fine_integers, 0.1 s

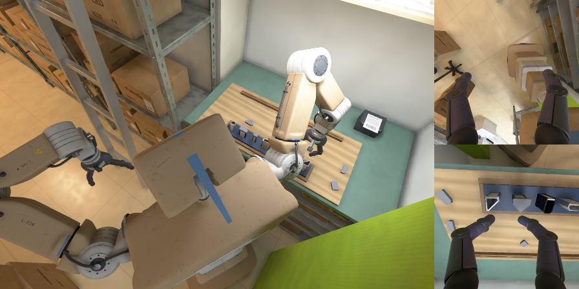R 97 -540 154, 0 0 -100, 88 47 0, 41, tips 0 -29 146, 0 29 147. L 317 260 255, 0 0 -100, 0 -100 0, 126, tips 0 75 146, 0 -74 147. Base. Camera -142 41 979, 47 -24 -85, -45 -89 0
9728,-53964,15353,16107,26927,-6,4140,0,-2945,14587,0,2855,14672,31730,26009,25459,31398,19,-43,12610,0,7455,14602,0,-7401,14657,0,0,0

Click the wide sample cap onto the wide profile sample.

6928,-58130,14517,16318,26810,-15,3045,0,-2427,14499,0,1943,14456,31713,25831,25500,31400,16,-34,12610,0,7455,14602,0,-7401,14657,-10,23,1
